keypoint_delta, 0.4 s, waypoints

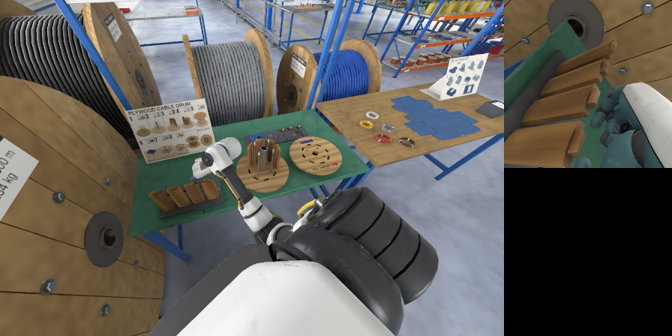R -195 586 418, -10 94 33, -96 0 -29, 21, tips 16 21 106, 17 72 107, 6 44 74, -10 41 66, -22 40 59. Base. Head -41 51. Camera 1546, 0 78 63, 100 0 0

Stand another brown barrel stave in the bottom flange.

R500515500504500501495500499t500500500i500500500m500500500r500500500l500500499 B500500500
